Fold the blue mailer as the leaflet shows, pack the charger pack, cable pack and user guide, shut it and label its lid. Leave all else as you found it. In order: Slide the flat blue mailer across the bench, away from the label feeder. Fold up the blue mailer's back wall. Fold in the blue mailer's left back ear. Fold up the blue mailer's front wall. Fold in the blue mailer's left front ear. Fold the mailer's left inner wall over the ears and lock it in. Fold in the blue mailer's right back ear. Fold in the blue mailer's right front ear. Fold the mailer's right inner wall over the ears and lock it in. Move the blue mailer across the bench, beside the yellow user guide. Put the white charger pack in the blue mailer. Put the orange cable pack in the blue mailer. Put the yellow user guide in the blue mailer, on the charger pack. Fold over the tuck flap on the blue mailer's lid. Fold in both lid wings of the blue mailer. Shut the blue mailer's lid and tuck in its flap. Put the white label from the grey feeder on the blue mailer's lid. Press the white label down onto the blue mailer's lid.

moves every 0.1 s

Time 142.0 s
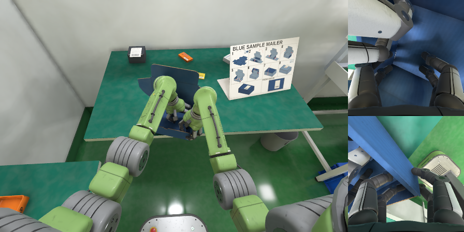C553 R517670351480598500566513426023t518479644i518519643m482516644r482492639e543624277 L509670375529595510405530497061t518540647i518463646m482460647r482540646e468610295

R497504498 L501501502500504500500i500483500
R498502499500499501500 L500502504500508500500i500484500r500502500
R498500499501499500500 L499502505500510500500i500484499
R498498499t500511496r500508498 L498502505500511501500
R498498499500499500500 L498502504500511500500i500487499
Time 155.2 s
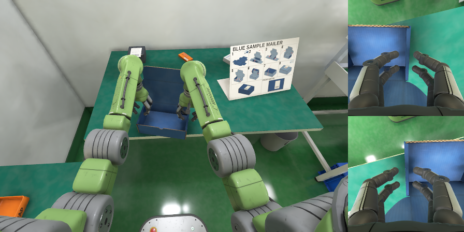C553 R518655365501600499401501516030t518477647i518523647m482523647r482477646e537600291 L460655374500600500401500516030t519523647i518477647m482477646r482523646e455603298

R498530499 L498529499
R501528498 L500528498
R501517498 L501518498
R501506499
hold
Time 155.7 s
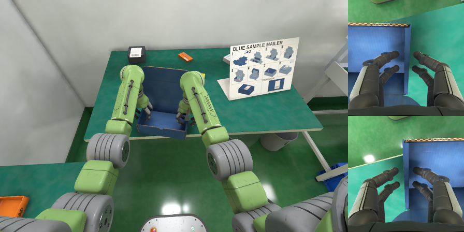C553 R517666365500600500401500516030t518477647i518523647m482523647r482477646e537606290 L459666374500600500401500516030t519523647i518477647m482477646r482523646e454608297

Rt500503500i500497500m500497500r500502500 Lt500497500i500503500m500503500r500498500
Rt500505500i500495500m500494500r500504500 Lt500495500i500505500m500505500r500495500
R500499499t500505500i500495500 Li500505500
Rt500505500i500495500m500494500r500505500 Lt500495500i500505500m500505500r500495500
Rt500505500i500495500m500494500r500504500 Lt500495500i500505500m500505500r500495500
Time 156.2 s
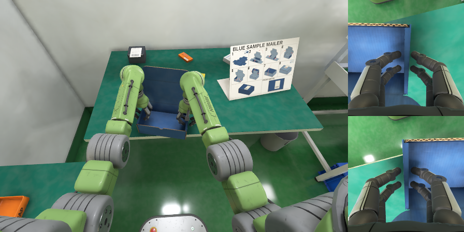C553 R517665365500600500401500516020t518483647i518518647m482517647r482481646e537606290 L459666374500600500401500516020t519518647i518482647m482482646r482518646e455608297

Rt500505500i500495500m500494500r500504500 Lt500495500i500505500m500505500r500495500
Rt500505500i500495500m500494500r500505500 Lt500495500i500505500m500505500r500495500
Rt500505500i500495500m500494500 Lt500495500i500505500m500505500r500495500
Rt500505500i500495500m500499499r500505500 Lt500495500i500505500m500505500r500495500
Rt500500499i500495500m500500499r500505500 Lt499500500i500506500m500505500r500495500
Rt500500499i500499500r500505500 Lt500497499i500504499m500503499r500497499
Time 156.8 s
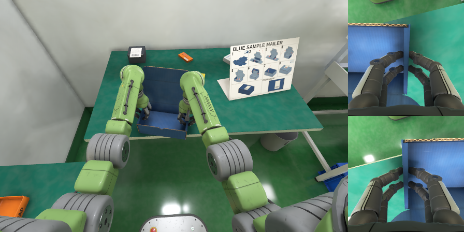C553 R517665365500600500401500515007t518489647i518512647m482512647r482487647e537606290 L459666374500600500401500516007t519511647i518488647m482488647r482512647e455608297

Rt500504498i500496498m500496498r500502499 Lt500493497i500510496m500509496r500491496
Rt500509497i500490495m500489496r500508496 Lt500488494i500515492m500515492r500485492
Rt500513495i500484492m500484493r500514493 Lt500487494i500516492m500516492r500483492
Rt500513495i500482492m500482493r500516493
Rm500483493r500515493 Lt500489495m500515493
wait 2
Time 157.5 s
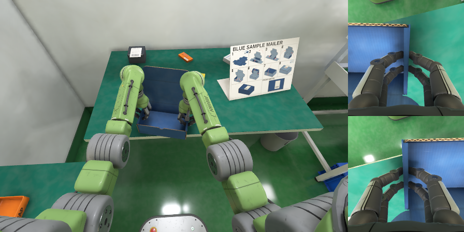C553 R517666365500600500401500515004t518490647i518510646m482510646r482490646e537606290 L459666374500600500401500516004t519510646i518490647m482490646r482510646e455608297

hold
R500490496 L501489490500498500500
R501482492500498500500 L501480479500496500500
R501482484500495500500 L501482467501493500500
R502489476500492500500 L502491459500492500500
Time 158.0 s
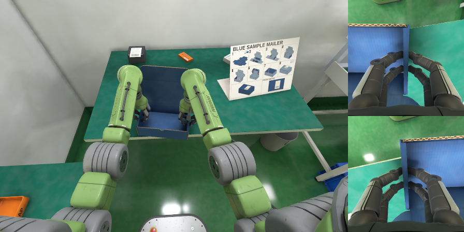C553 R518661362500600500401500512004t518489647i518509646m482510646r482490646e538604287 L459660367500600501401500511004t519510646i518490647m482490646r482510646e455609290

R502494472500491500500 L502496455499491500500
R502495472500491500500 L502496456499491500500
R501496473500491500500e504510479 L501497457499491500500
R501497475500491500500e503513481 L501498460499492500500
R501499483499494500500 L501499473499495500500
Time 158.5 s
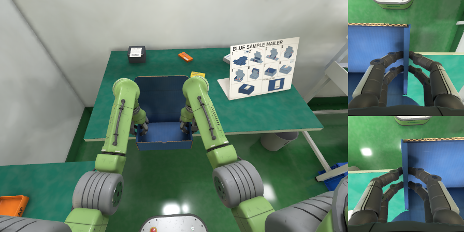C553 R519658349500600501400500494004t518490647i518510647m482510646r482490646e540608276 L460658345500600501400500495004t519510646i518490647m482490646r482510646e454612271

hold
R500500499 L500500498
R500500500
hold
B503500500
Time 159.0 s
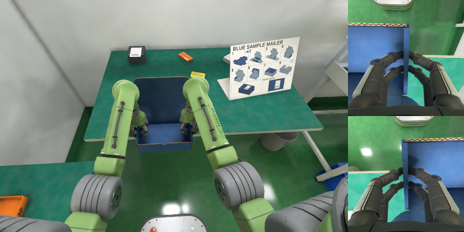C553 R519658348500600499400500494004t518490647i518510647m482510646r482490646e541608275 L460658344500600500400500494004t519510646i518490647m482490646r482510646e454612268

B508500500
B515500500
B522500500
B528501500
B534501500
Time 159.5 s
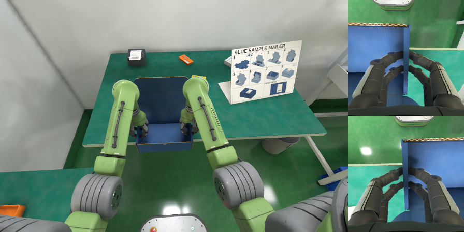C553 R519658348500600500400500494004t518490647i518510647m482510646r482490646e540608276 L460658345499600500400499494004t519510646i518490647m482490646r482510646e454612270

B539501500
L500499499 B544500500
B548501500
B552501500
B556501500
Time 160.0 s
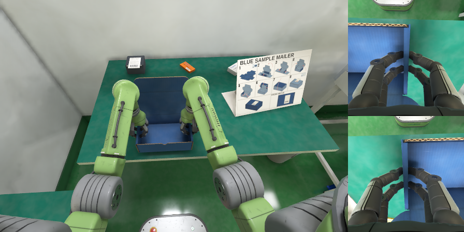C553 R519658348500600500400500494004t518490647i518510647m482510646r482490646e541608273 L460658344499600500400499494004t519510646i518490647m482490646r482510646e454612267

B559501500
B561501500
B563501501
B563501501
B563501500
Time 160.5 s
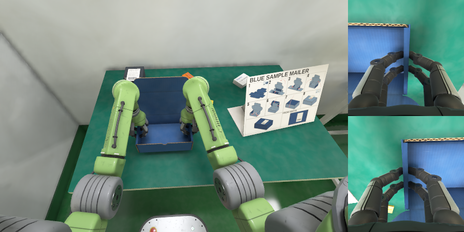C553 R519658348500600500400500494004t518490647i518510647m482510646r482490646e541608275 L460658344499600500400499494004t519510646i518490647m482490646r482510646e454612269

B563501500
B562501500
B560501500
B557501500
B555501500
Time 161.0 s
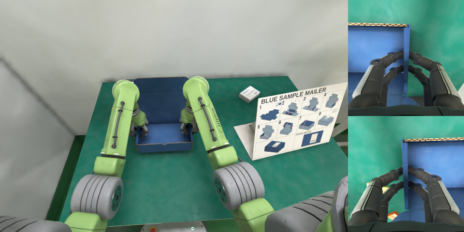C553 R519658347500600499400500494004t518490647i518510647m482510646r482490646e541608274 L460658344500600500400500494004t519510646i518490647m482490646r482510646e454612268

B551501500
B547501500
B542501500
B537501500
B531500500
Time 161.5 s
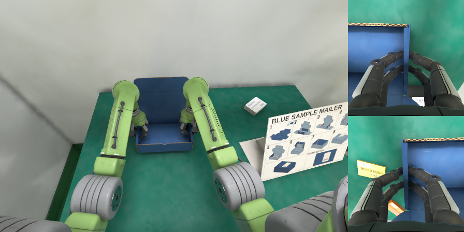C553 R519658347500600499400500494004t518490647i518510647m482510646r482490646e541608274 L460658343500600500400500494004t519510646i518490647m482490646r482510646e454612268

B525500500
R500498498501500500500 B519500500
B513501500
R500499498 B507500500
hold
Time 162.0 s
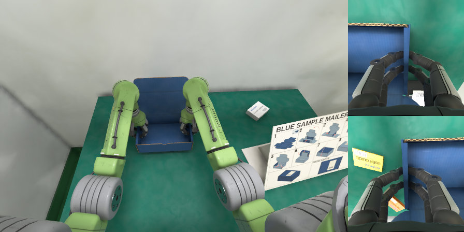C553 R519658347500600500400500494004t518490647i518510647m482510646r482490646e541608274 L460658343500600500400500494004t519510646i518490647m482490646r482510646e454612267

hold
hold
Rt500513494m500485493
hold
Li499516492m499514494
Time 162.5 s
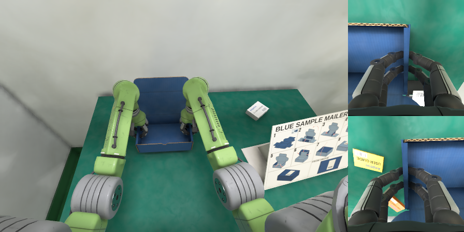C553 R519658348500600500400500494004t518490647i518510647m482510646r482490646e541609275 L460658344499600500400499494004t519510646i518490647m482490646r482510646e454612269

hold
hold
R500509498 L500509498
R500519499 L500518499
R500520499 L500520499
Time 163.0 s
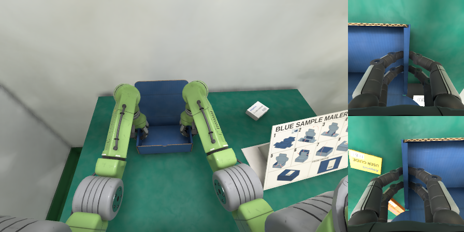C553 R519662348500600500400500494004t518490647i518510647m482510646r482490646e541610275 L460662344499600500400499494004t519510646i518490646m482490646r482510646e454614269

R500512500t500510496i500487494m500488495r500511495 L500512500t500492497i499512495m499511496r499488495
R500505499t500503499i500496499m500496499r500504499 L500506499t500497499i500504499m500504499r500496499
Rt500499500i500501500m500501500r500499500 Lt500501500i500499500m500499500r500501500
Rt500499500i500501500m500501500r500499500 Lt500501500i500499500r500501500
Rt500498500i500502500m500502500r500498500 Lt500502500i500498500m500498500r500502500
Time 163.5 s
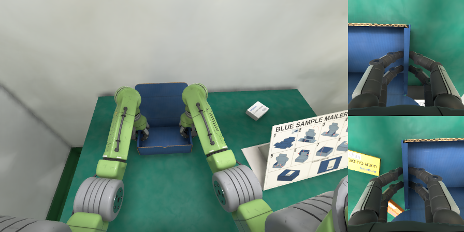C553 R519665348500600500400500494008t518488647i518512647m482512647r482488646e541612274 L460665344499600500400499494008t519512647i518488647m482488647r482512647e454616268

Rt500498500i500502500m500502500r500498500 Lt500502500i500498500m500498500r500502500
Rt500494500i500506500m500506500r500494500 Lt500506500i500494500m500494500r500506500
Rt500489500i500511500m500511500r500489500 Lt500511500i500489500m500489500r500511500
Rt500489500i500511500m500511500r500489500 Lt500511500i500489500m500489500r500511500
Rt500493499
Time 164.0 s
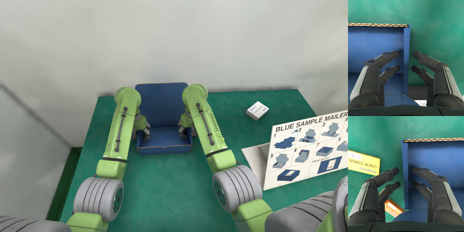C553 R519665348500600500400500494030t518476647i518522647m482522647r482477646e541612274 L460665344499600500400499494030t519523647i518477647m482478647r482523647e454616268

hold
hold
hold
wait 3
R501477499 L500480499
R505457501500501500500t500497500i500503499m500503499r500497500e500484506 L498462498e500489503
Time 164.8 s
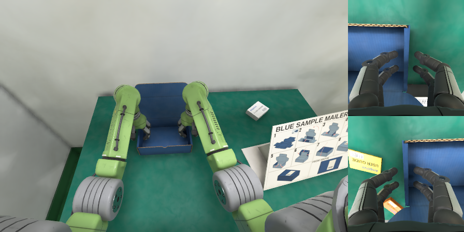C553 R519663348500600500400500494033t518475646i518525647m482525647r482475647e541611274 L460663344500600500400500494034t519525647i518475647m482475647r482525647e454614268

R519458508501505500500t500491500i500509499m500509499r500492500e503486510 L488458495
R536476514502510499500t500486500i500514500m500514500r500487500 L476469491
R546489520502513499500t500483500i500517500m500517500r500483500 L464480489
R550497521502514498500t500483500i500518500m500518500r500481500 L458490486e488499492
R551499522503514498500t500482500i500519500m500519500r500481500e507500509 L455494485e488505493
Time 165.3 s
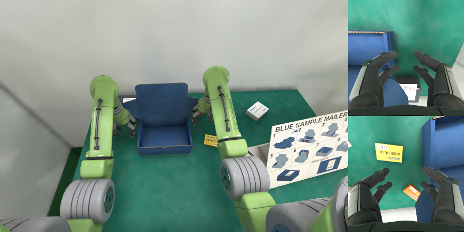C553 R536651356501600503401501510070t518457646i518542647m482542647r482458647e545607280 L447649340500600500400500494034t519525647i518475647m482475647r482525647e450610266

R552500521504514498500r500486500 L458495486e489504494
R552498522504514498500e509499508 L473496491e493501498
R552499522503515498500 L490498495
R551499522503515499500
R552500522503514499500
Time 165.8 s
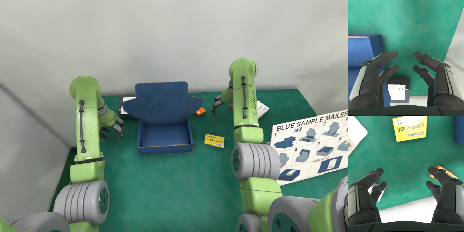C553 R565650369505600507407502538095t518444646i518555647m482555647r482444647e553604288 L435647336500600500400500494034t519525647i518475647m482475647r482525647e447610264

R551500522504514498500
R551500522504514498500
R551499522504515498500 L499499499
R551499522504515498500
R551499522504514498500
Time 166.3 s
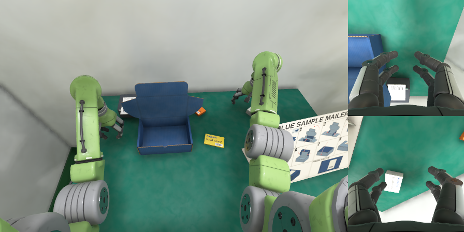C553 R589650379509599510419501558095t518444646i518555647m482555647r482444647e564600299 L435647336499600500400499494034t519525647i518475647m482475647r482525647e447610264

R551500522504514498500
R550500522504514498500
R548504521503514498500
R537518516503511498500
R523532511503507498500
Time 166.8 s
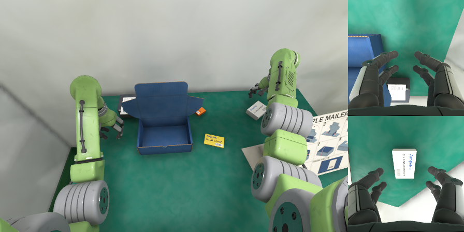C553 R614656390513599511435500576095t518444646i518555647m482555647r482444647e576592311 L435647336499600500400499494034t519525647i518475647m482475647r482525647e447610263

R510527504
hold
R498500500
hold
hold
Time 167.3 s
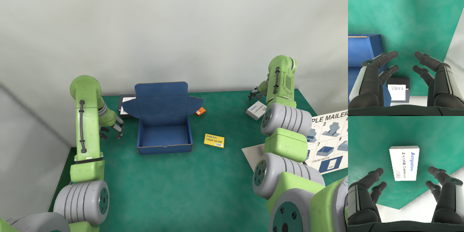C553 R616660392514598513436500577095t518444646i518555647m482555647r482444647e578594312 L435647336499600500400499494034t519525647i518475647m482475647r482525647e447610264

hold
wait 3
R498498499
hold
hold
hold
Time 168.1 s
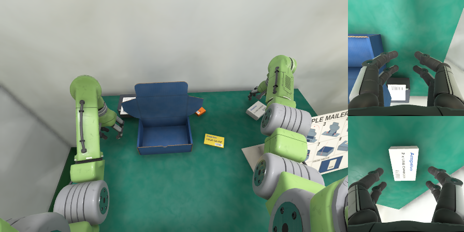C553 R616660392515598513436500577095t518444646i518555647m482555647r482444647e577594312 L435647336499600500400499494034t519525647i518475647m482475647r482525647e447609264

R502511498e502494504
R503523498499501500500
R502530498
R500529499
R500520499
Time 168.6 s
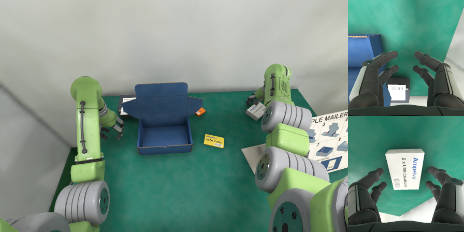C553 R617671392514598511437501578095t518444646i518556647m482555647r482444647e579594315 L435647336499600500400499494034t519525647i518475647m482475647r482525647e447610264

R499510499
hold
hold
hold
Rt500505500i500498500m500497500r500502500
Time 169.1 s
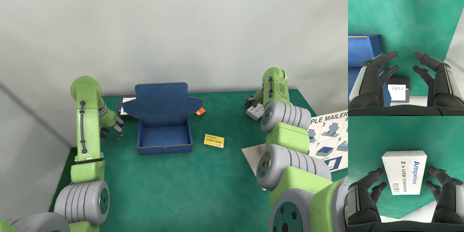C553 R617675392515598511437500578095t518444646i518555647m482555647r482444647e579595315 L435647336499600500400499494034t519525647i518475647m482475647r482525647e447610264

Rt500511500i500492500m500492500r500508500
Rt500513500i500489500m500488500r500511500
Ri500489500m500488500r500511500
Ri500488500m500488500r500511500
Rt500492500i500499500m500499500r500501500
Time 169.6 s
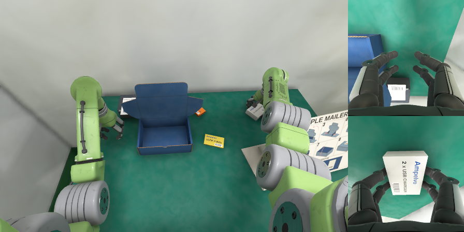C553 R617675392515598511437500578071t518457646i518543647m482543647r482456647e579595315 L435647336499600500400499494034t519525647i518475647m482475647r482525647e447610263

Rt500496501i500496500m500496500r500504500
Rt500501500i500491499m500491499r500509499
Rt500506500i500489499m500488499r500512499
hold
hold
Rr500512499
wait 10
R499497497
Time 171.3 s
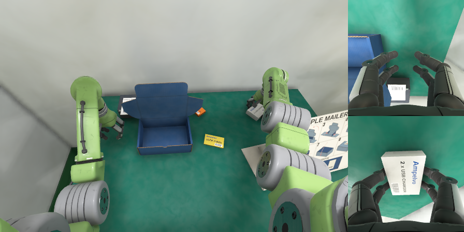C553 R617675392515598511437500578068t518455647i518539647m482540647r482456647e579595315 L435647336499600500400499494034t519525647i518475647m482475647r482525647e447610263

hold
hold
hold
hold
R499492499
R499484498e498503497
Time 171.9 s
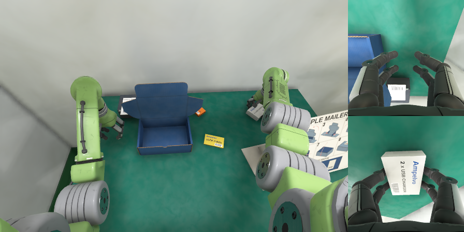C553 R617675391515598511437500578068t518455647i518539647m482540647r482456647e579595314 L435647336499600500400499494034t519525647i518475647m482475647r482525647e447610263

R498467498e497504495
R495454496500499500500
R483452491500496500500
R468463482500493500500t500503500
R456477475500491500500
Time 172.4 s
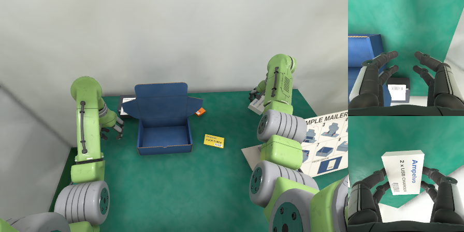C553 R613658389514598512434500575068t518455647i518539647m482540647r482457647e574598308 L435648336499600500400499494034t519525647i518475647m482475647r482525647e447610263

R451486473500490500500
R449492472499490500500
R449494473499489500500
R449495473499489501500
R449494472499489501500
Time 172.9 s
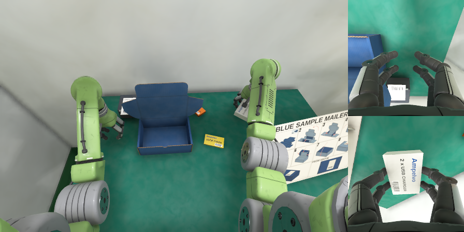C553 R589652376513598516422500563068t518455647i518539647m482540647r482457647e561607292 L435648336499600500400499494034t519525647i518475647m482475647r482525647e447610264

R449494472499489501500
R449494472499489500500
R449494473499489500500
R449494473499489501500
R449495473499489501500e486506477
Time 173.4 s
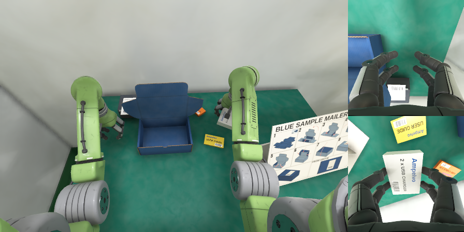C553 R561648361509598518411500545068t518455647i518539647m482540647r482457647e551610277 L435648336499600500400499494034t519525647i518475647m482475647r482525647e447610264

R449495473499490501500e487509481 Le500500501
R448495476499489501500
R446495480499489501500
R445498485499489500500
R443499489499489500500
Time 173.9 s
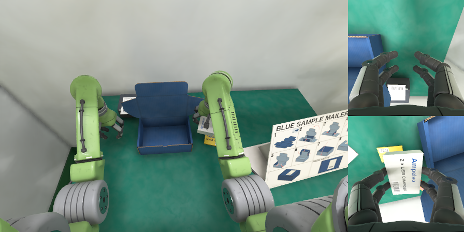C553 R537645351506598519404501530068t518455647i518539647m482540647r482457647e545611268 L435646336499600500400499494034t519525647i518475647m482475647r482525647e447609264

R443500493499489501500
R443499495500490501500
R444500496500490501500
R444500496500490501500
R444500496500489501500
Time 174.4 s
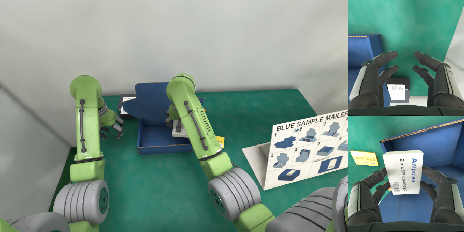C553 R508645348503598519401501512068t518455647i518539647m482540647r482457647e536609271 L435647336499600500400499494034t519525647i518475647m482475647r482525647e447609264

R444500496500489501500
R445503496500490501500
R449509496500491501500
R466526497500493501500
R485544498
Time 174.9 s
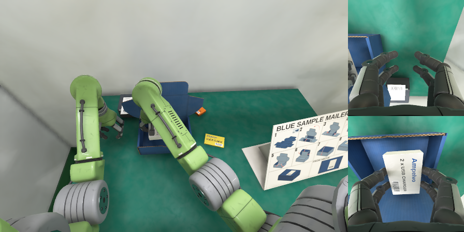C553 R480650346500598519400501494068t518455647i518539647m482540647r482457647e526608276 L435647336499600500400499494034t519525647i518475647m482475647r482525647e448609264

R498555498
R502553499
R503537499
R502518500
R502508499
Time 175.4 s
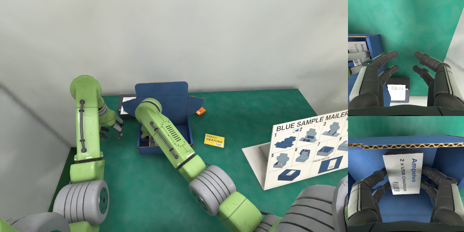C553 R478671346499598519400500493068t518455647i518539646m482540647r482457647e527617274 L435647336499600500400499494034t519525647i518475647m482475647r482525647e447609264

R502506499t500502500i500495499m500493499r500509499
R502504499t500501500i500499500m500498500r500503500
Rt500499500i500501500m500501500r500499500
Rt500498500i500501500m500501500r500499500
R501501499t500498500i500502500m500502500r500498500
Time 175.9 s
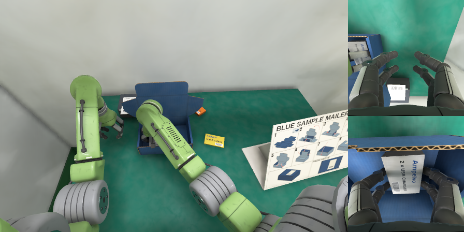C553 R479673346499598519400500493071t518453647i518540646m482541647r482455647e527618274 L435647336500600500400500494034t519525647i518475647m482475647r482525647e447609264

Rt500497500i500502500m500502500r500498500
Rt500496500i500506500m500506500r500496500
Rt500498500i500508500m500507500
hold
Rt500501500
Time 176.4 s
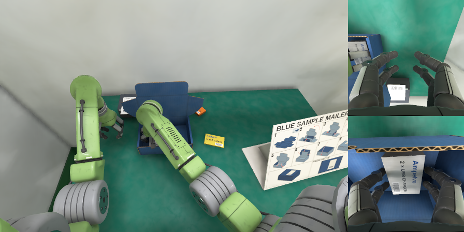C553 R479673346499598519400500493081t518450647i518547646m482548647r482451647e527618274 L435647336500600500400500494034t519525647i518475647m482475647r482525647e447609264

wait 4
R502500500
hold
hold
hold
R501476499e499486501
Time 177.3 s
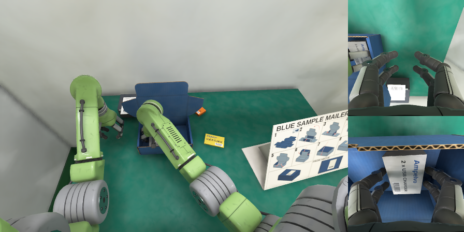C553 R479673346499598519400500493082t518451647i518549646m482549647r482451647e527618274 L435647336500600500400500494034t519525647i518475647m482475647r482525647e447609264

R502453499
R506440500500499500500
R514449499t500501500i500499500m500499500
R531463501500496500500t500505500i500493500m500494500r500506500
R549482502499494500500t500502500i500499500m500499500r500501500
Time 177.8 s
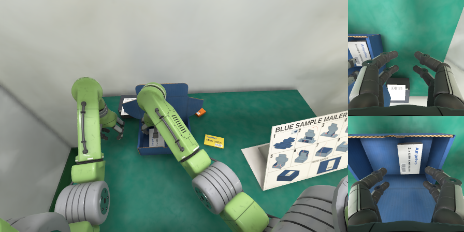C553 R483653347498598519400500491081t518451647i518549646m482549647r482451647e529610274 L435649336500600500400500494034t519525647i518475647m482475647r482525647e447611264

R560493503499493499500t500504500i500494500m500495500r500505500
R561495503499493499500t500499500i500502500m500502500r500499500
R560496502499493499500
R560496503499493499500r500498500
R560496503499493499500m500501500
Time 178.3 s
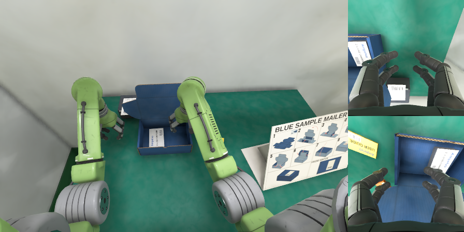C553 R515649349496598517403500478077t518453647i518547646m482547647r482454647e541612269 L435648336500600500400500494034t519525647i518475647m482475647r482525647e447611264

R560496503500492499500e516505498
R559497503500492499500e515505500 Le500500501
R558497505499493499500e514503505 Le500499501
R555496514499493499500
R548497525499492499500
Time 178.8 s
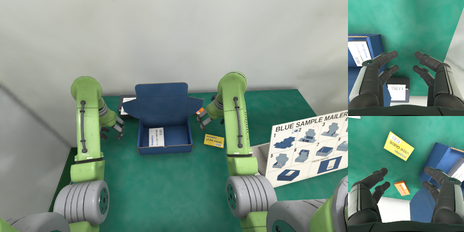C553 R542647351494599516406500466078t518453647i518547646m482547647r482453647e549612271 L435647336500600500400500494034t519525647i518475647m482475647r482525647e447610264

R532497540500491499500
R515498552500492499500
R503499558500493499500
R496499558500493499500
R485502555501493499500
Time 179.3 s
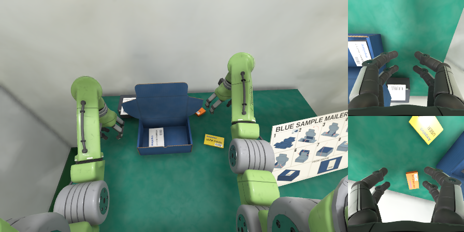C553 R553647377492599512413499451078t518453647i518547646m482547647r482453647e553605295 L435648336499600500400499494034t519525647i518475647m482475647r482525647e447610263

R474505551501493499500
R461510540501493499500
R454516528501493499500
R459530516502495499500
R472539509502497500500
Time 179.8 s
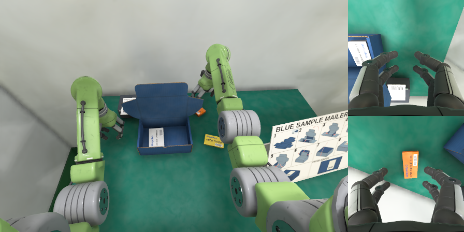C553 R538652395492599510419499442078t518453647i518547646m482547647r482453647e546599312 L435648336499600500400499494034t519525647i518475647m482475647r482525647e447610263

R485531503
hold
R498501499501500500500
hold
hold
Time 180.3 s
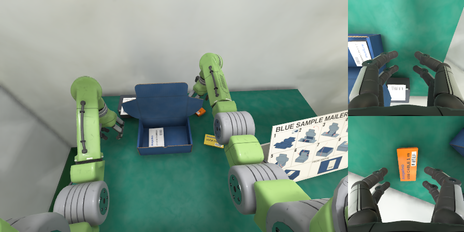C553 R533662397492599511420500440078t518453647i518547646m482547647r482453647e544601313 L435647336499600500400499494034t519525647i518475647m482475647r482525647e447610263

hold
hold
R499500499
hold
hold
hold
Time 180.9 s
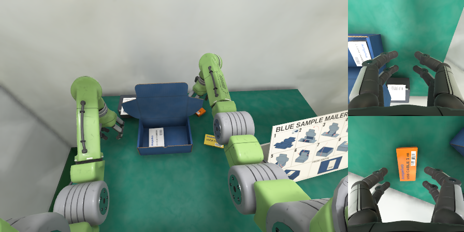C553 R532662397492599511420500440078t518453647i518547646m482547647r482453647e544601313 L435648336499600500400499494034t519525647i518475647m482475647r482525647e447610263

R498511498
R496523497500499500500
R496530497
R498527499
R499520499
